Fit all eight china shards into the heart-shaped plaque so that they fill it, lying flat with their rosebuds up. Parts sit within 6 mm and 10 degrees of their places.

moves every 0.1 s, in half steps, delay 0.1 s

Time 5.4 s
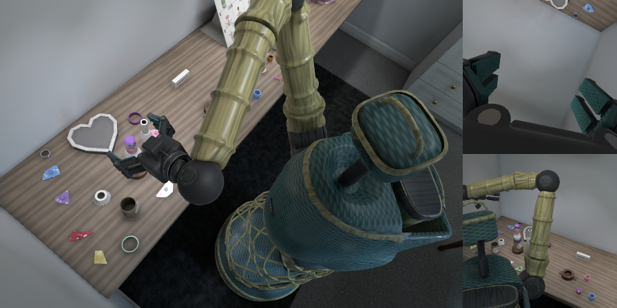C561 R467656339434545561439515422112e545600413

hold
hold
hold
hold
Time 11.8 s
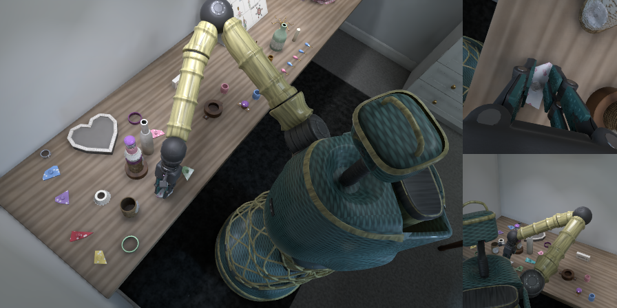C561 R478779355485595474413500549015e515671474

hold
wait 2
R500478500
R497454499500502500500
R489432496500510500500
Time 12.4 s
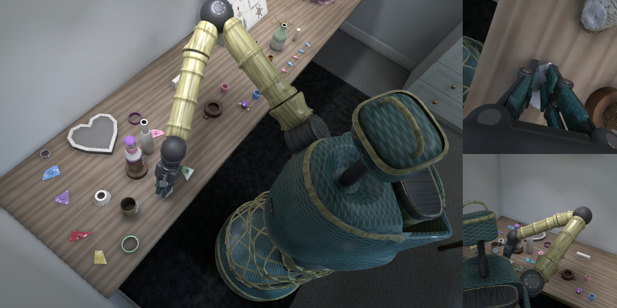C561 R478777355485595474413500549014e516670474

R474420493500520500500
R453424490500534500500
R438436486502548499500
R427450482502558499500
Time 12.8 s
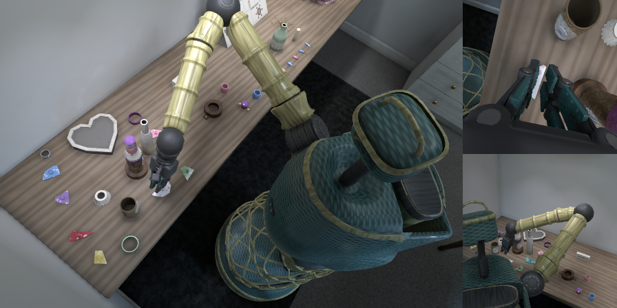C561 R472761354481595476421500562007e519662473

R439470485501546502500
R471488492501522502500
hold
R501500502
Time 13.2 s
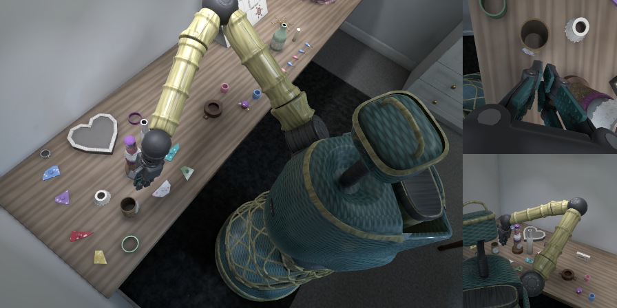C561 R461754351475595484444500583006e516654464

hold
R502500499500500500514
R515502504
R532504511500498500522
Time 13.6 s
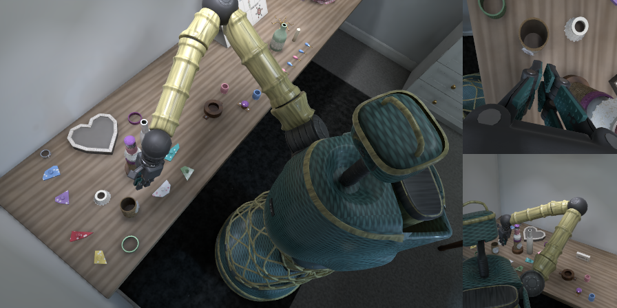C561 R461754351475595484444500583012e516654464

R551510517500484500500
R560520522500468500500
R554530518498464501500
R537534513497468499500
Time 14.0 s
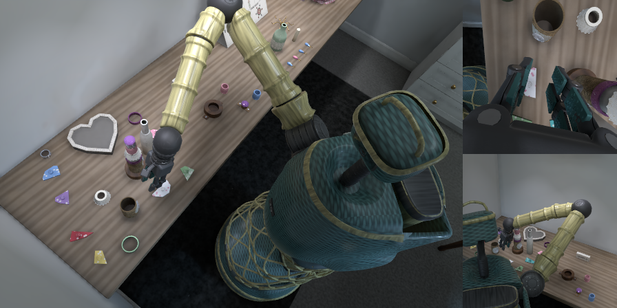C561 R471757355477595481435499576034e521657471

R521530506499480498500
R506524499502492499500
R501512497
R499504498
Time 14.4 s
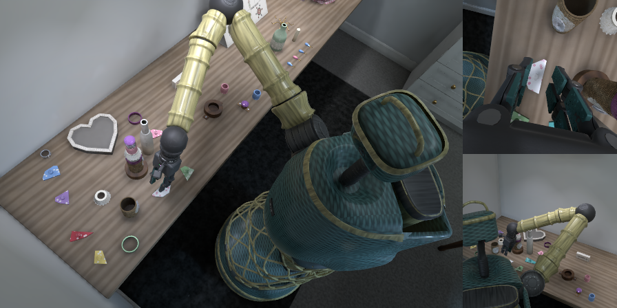C561 R476763356480595477424500565034e522662475

hold
hold
R498524496
R497548495
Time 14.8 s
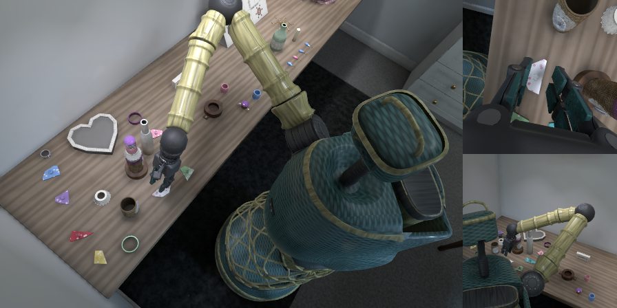C561 R476764356480595477424500565034e521662475

R497556495
R497550495
R498538496
R499526498498500501493
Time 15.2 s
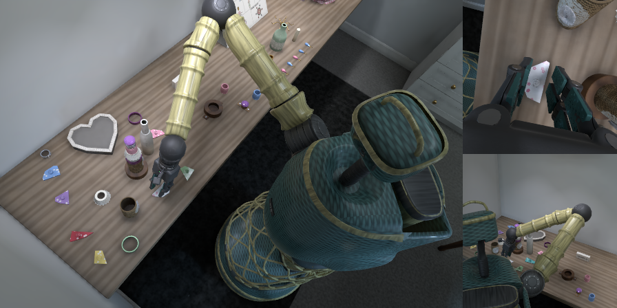C561 R475775355480595477424500565034e516666471

R499514498e495516504
R499506498
hold
hold
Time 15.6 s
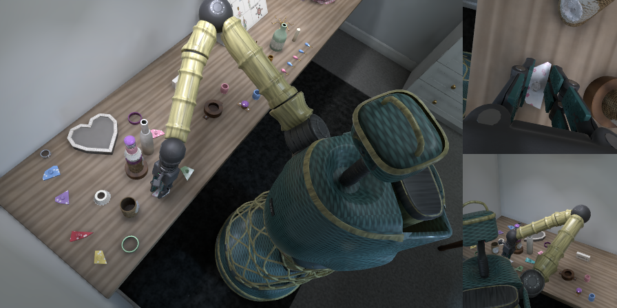C561 R475779355480595476424500565027e514668471

R502500499500500500481
hold
R500500500
hold
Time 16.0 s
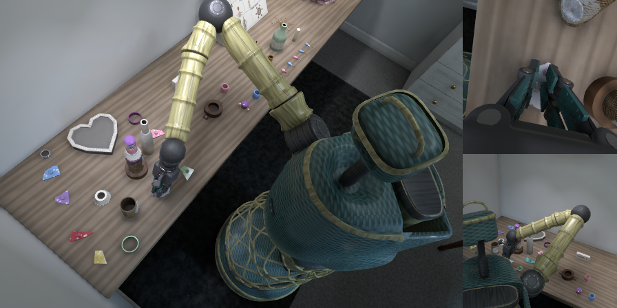C561 R475779355480595476424500565014e514669471

hold
hold
R500480500
R497456499
R488432495500508500500
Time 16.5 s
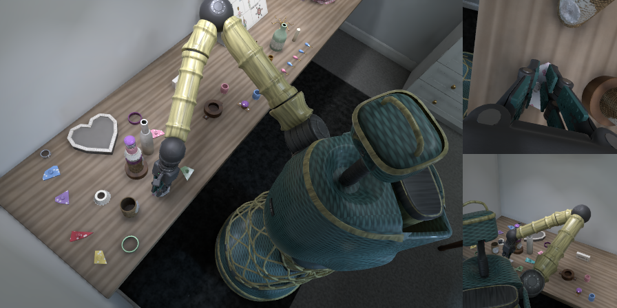C561 R475776355480595476424500565013e515668472

R476420492500518500500
R455424491502534499500
R440434487502548499500
R428450484501554502500e480460450
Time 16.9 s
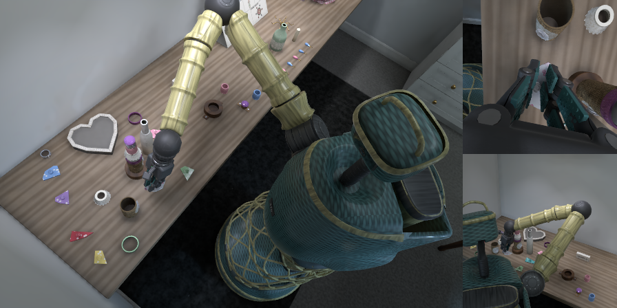C561 R467760353476595480437501578013e518659470

R422462482501556502500e471466441
R418474482501558502500e465468433
R415480481501558502500
R415488481501558502500
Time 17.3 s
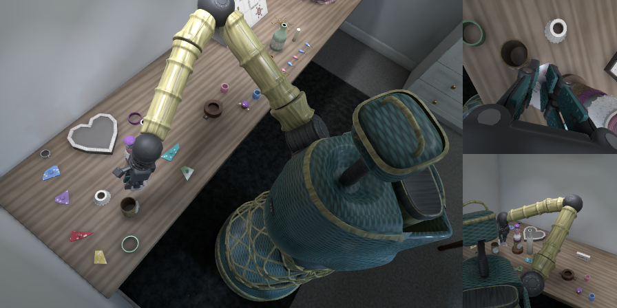C561 R450752350470595492476500597013e512651457

R416492483501558502500
R415494486501558502500
R415494490501558502500
R414496497501558502500
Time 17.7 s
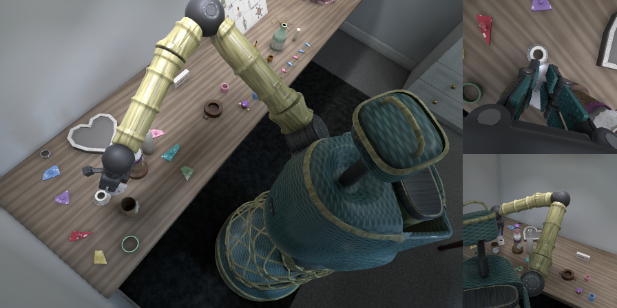C561 R431750346470595506520500598013e504647441

R414498506501558502500
R418498520501558502500
R423500533503558501500
R430498548501558502500
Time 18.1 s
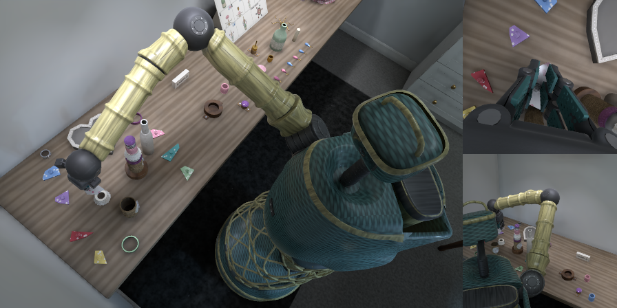C561 R413750349476595518560500580013e497648426

R440500559501556502500
R450502571501556502500
R460502577501558502500
R472502580502558499500
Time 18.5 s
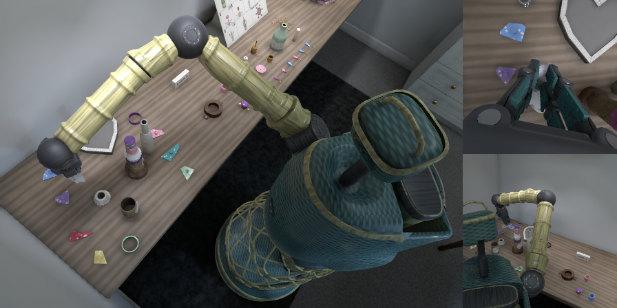C561 R400750363486595527589500546013e493652422

R480504583502558499500
R486504585503558501500
R489504586503556501500
R490508585500556500500
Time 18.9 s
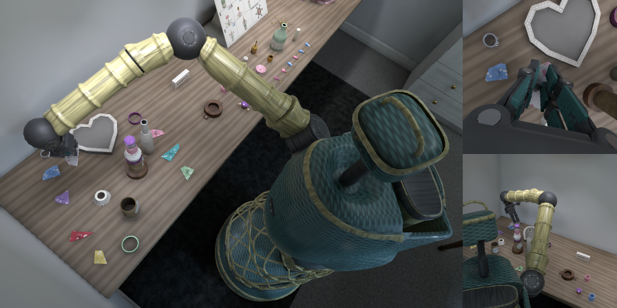C561 R396751381499595531600500504013e492656424

R490512585500558500500
R489516583503558501500
R491522582503556501500
R492532575500548500500
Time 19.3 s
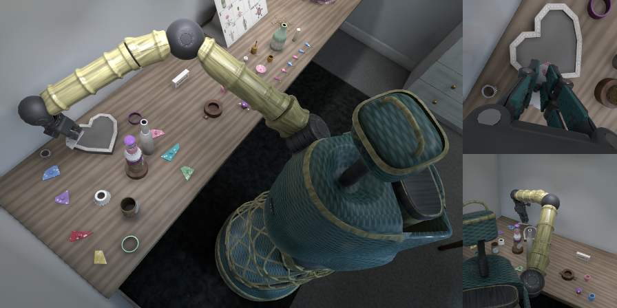C561 R393754400512595529592500461013e491661429

R492544571500540500500e491534513
R493550550502526499500
R497550526503514501500
R500536509
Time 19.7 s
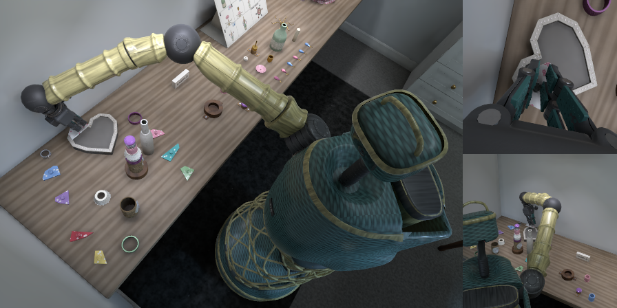C561 R392764413520595524579499438013e489668432

R501522502
R502508499
R501502497
hold
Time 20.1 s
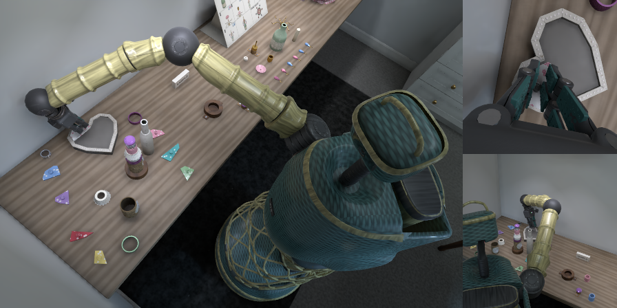C561 R392769414519595525578500437013e488671432

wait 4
R502496499
hold
hold
hold
R499502498
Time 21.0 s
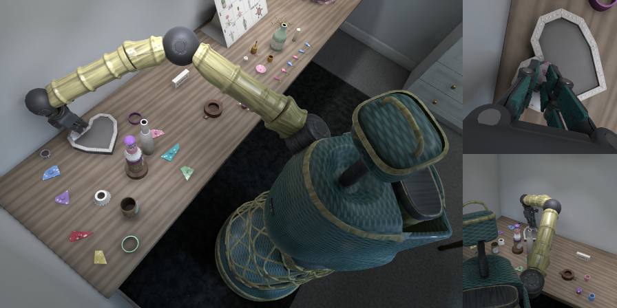C561 R392769414519595525578500437013e488671432

R502506499
R503508501
R504510503
R503510501
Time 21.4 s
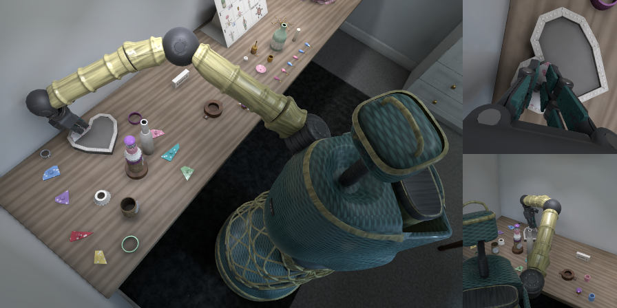C561 R392770414519595525578500437013e488672432

R502510499
R501510497
R500510500
R500510500
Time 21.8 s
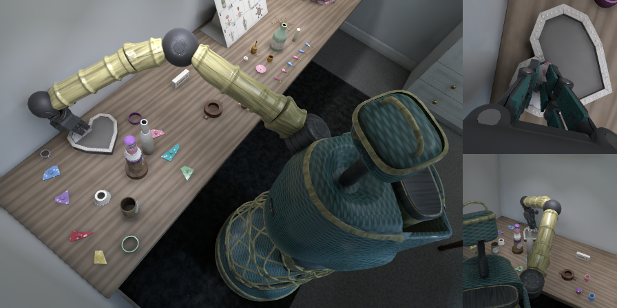C561 R392773414519595525578500437013e488673433

R502508499
hold
R502498499
hold
hold
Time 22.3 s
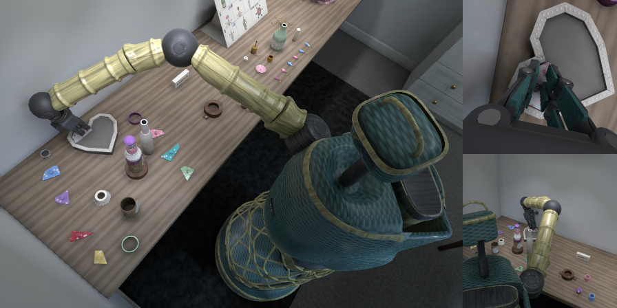C561 R392774414519595525578501437013e487673433

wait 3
R496500502
R495498503500498500507
R496498500
R499500498500500500510
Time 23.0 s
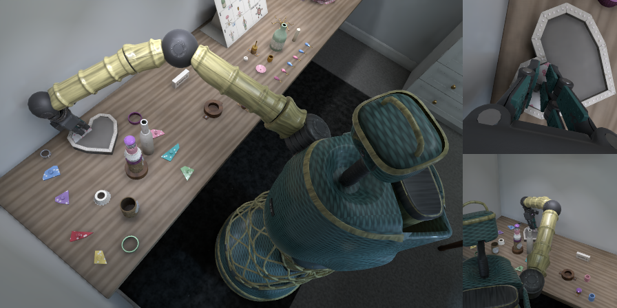C561 R392774415519595525578500438014e487674433

R502500499500500500509
R500498500
hold
hold
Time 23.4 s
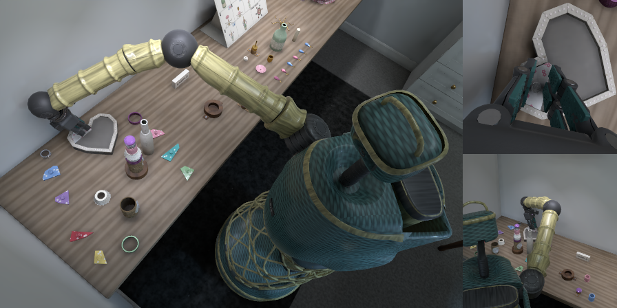C561 R391774415519595525578500438023e487674432

hold
R503480496
R506458495
R524438495
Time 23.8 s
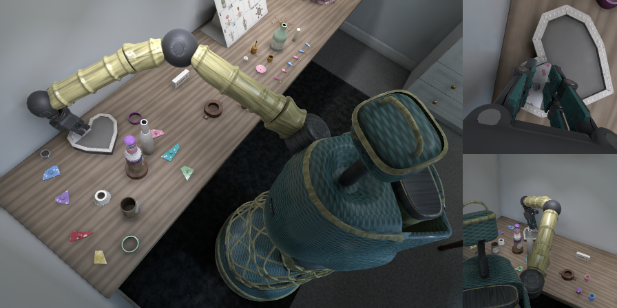C561 R392771414519595525578500438023e487673432

R547432501500500500504
R568432516
R578436528499498498504
R583440537499496498500
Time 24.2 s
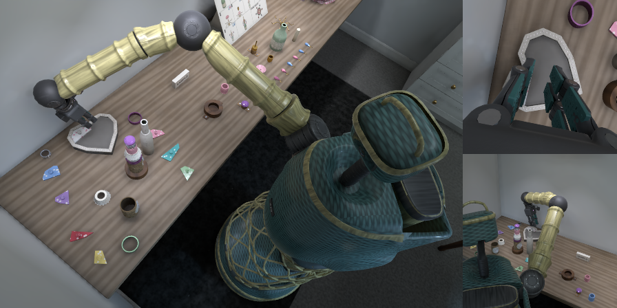C561 R403757416519595525579501438030e495662440

R585446543
R586450545499498498503e577452567
R587452546499498498500
R589454546499498498500
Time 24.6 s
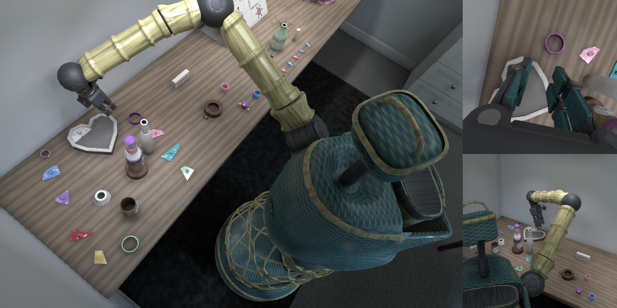C561 R421745425518595525580501441034e511650455

R591456545499496498500
R594462538
R600468527501498497500
R603476510501498497500
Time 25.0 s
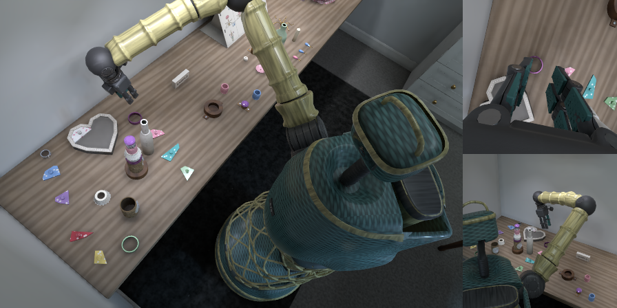C561 R441737434517595525582500443034e530644470

R606484495501498497500
R603498474501498497500
R597510457499496498500
R585522441
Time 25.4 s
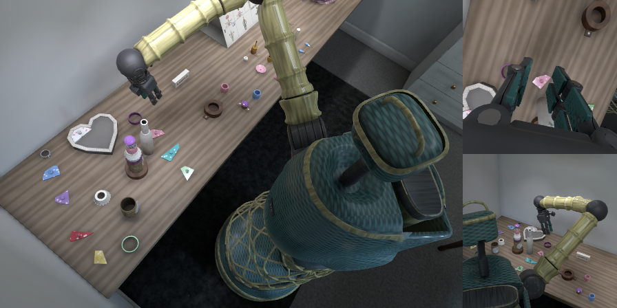C561 R464735431516595526583501445034e547643481

R578530431499498498500
R567536423501498497500
R559540416499498498500
R554544414499496498500
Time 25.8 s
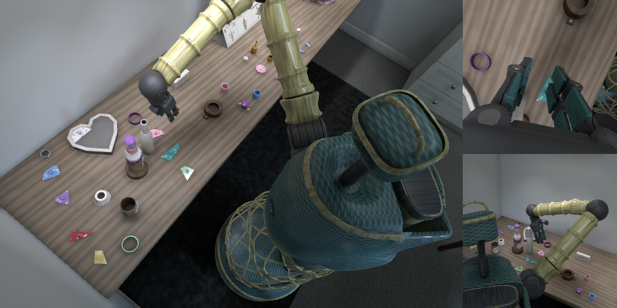C561 R479742416516595526585501447034e549641481

R552544415
R552544415497498499500
R550544415497498499500
R549544418
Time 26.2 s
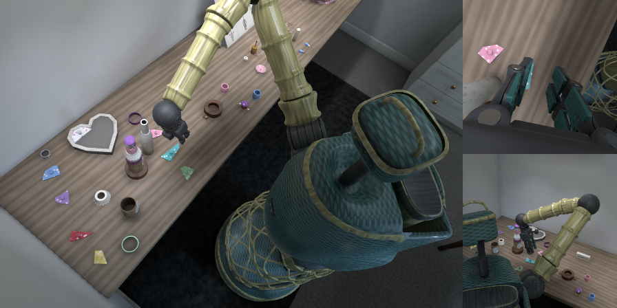C561 R491751398515595526586500449034e540636471

R545542424498498501500
R538536437
R529530450
R515526472
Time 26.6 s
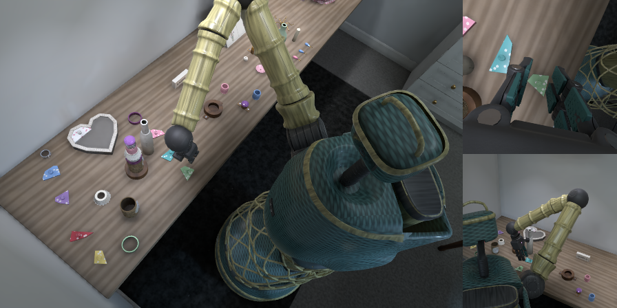C561 R500759383514595527587501450034e529633459

R506522490499500498500
R502512499
hold
hold
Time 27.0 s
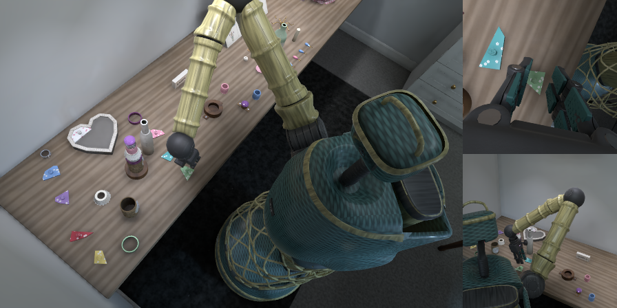C561 R501763381515595526587500450034e524634455

hold
R501526497
R500552496
R500560496
R499554498
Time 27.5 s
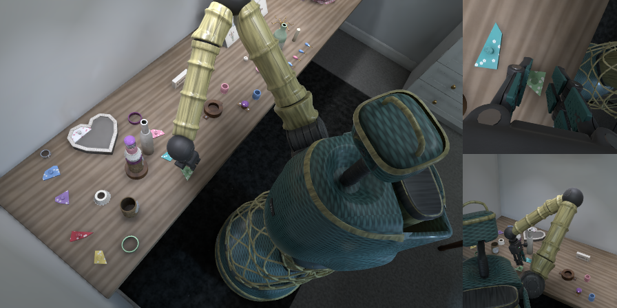C561 R501769380515595526587500450034e521637453

R502540499
R501528497498500501493
R499516498
R500508500
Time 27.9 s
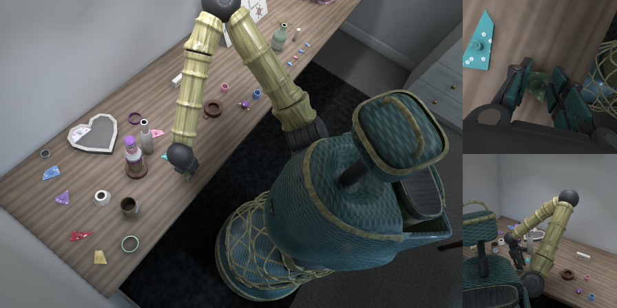C561 R501778380515595526587500450028e514641450

hold
hold
R502498499500500500481
hold
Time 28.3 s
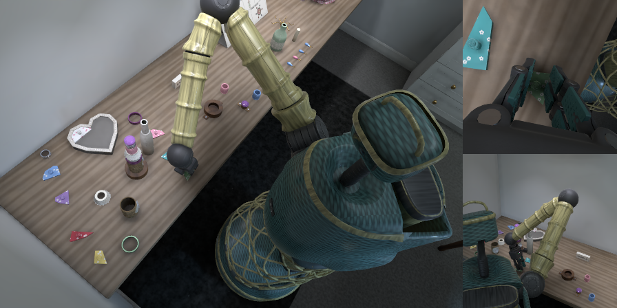C561 R501779380515595526587500450027e514641450

hold
hold
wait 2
R500480500
R498456501500498500500
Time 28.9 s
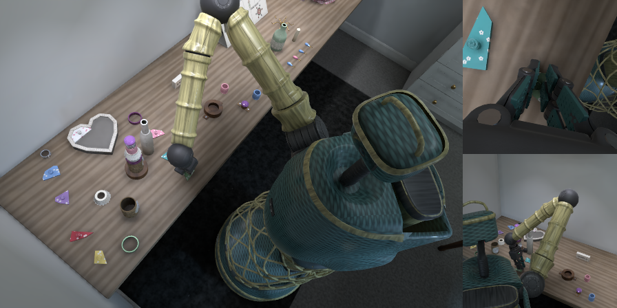C561 R501779380515595526587500450014e514641450

R495432509500492500500
R490420520500484500500e560476544
R482422540500468500500
R474432560502456499500
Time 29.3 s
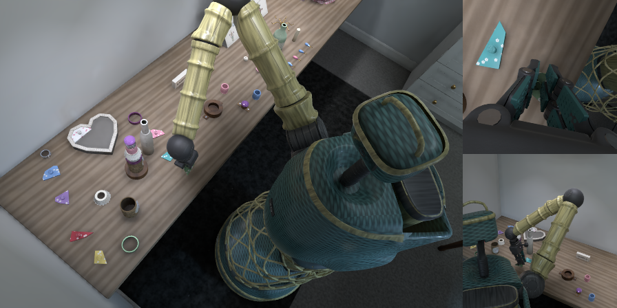C561 R500766382513596526590500456014e524636456

R467446574502448499500
R462460581502446499500
R459474585500444500500
R459484585500444500500
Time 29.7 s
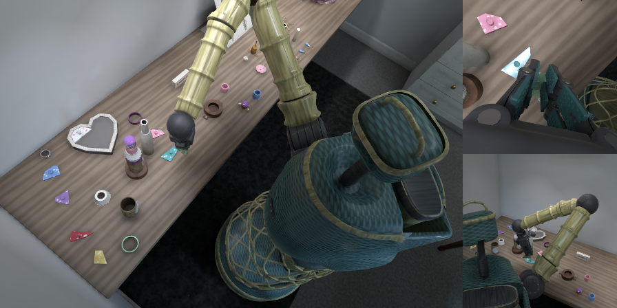C561 R493753397503596529600499491014e540638473

R458490587503444501500
R455492586503444501500
R449496583503444501500
R442498577501444502500
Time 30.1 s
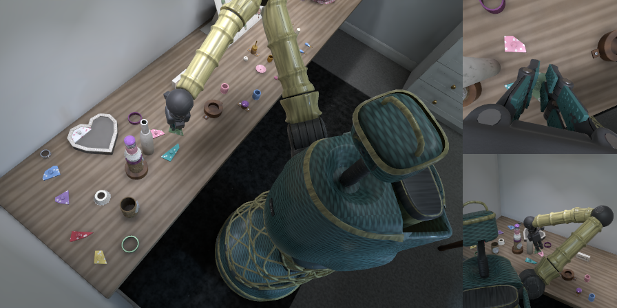C561 R484750416491596528595500532014e555650490

R430498566500446500500
R420498550500446500500
R409502527501444502500e487524506
R405504506501444502500e467508492
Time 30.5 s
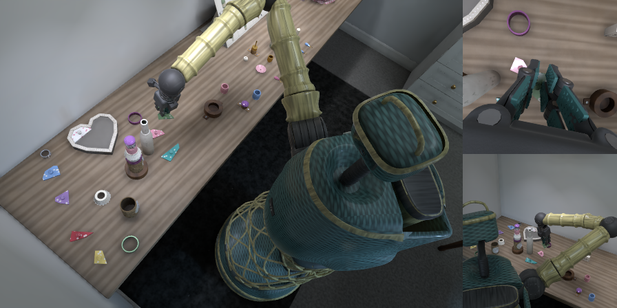C561 R469750430481596521574500568014e562661499

R405504484501444502500e451494477
R406504468501444502500
R411504454499444503500
R416506447499444503500
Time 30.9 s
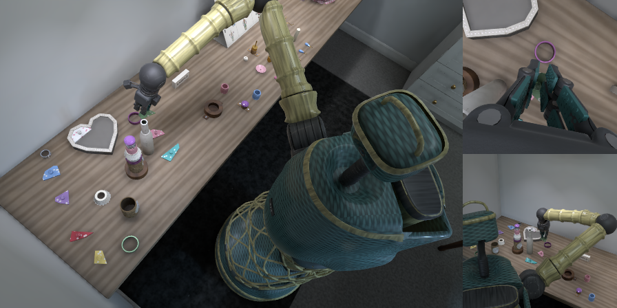C561 R449751428474596513540499592014e552660494

R419508444499444503500
R420512441498444501500
R420518441498444501500
R423524442498444501500
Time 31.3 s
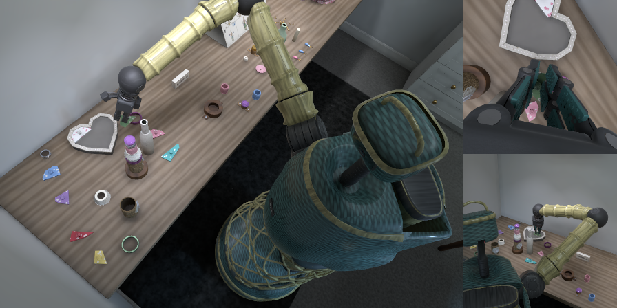C561 R431752417471596501499499600014e538659486

R430536448498452501500
R437546453497460504500
R455554467499474503500
R475554481499486503500
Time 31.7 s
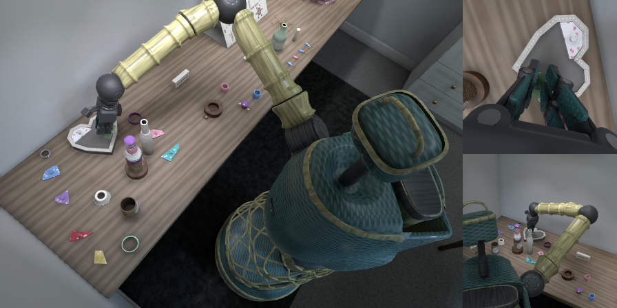C561 R416759405473596490464500593014e523664478

R490540489
R498526496
R500512500500500500500
hold
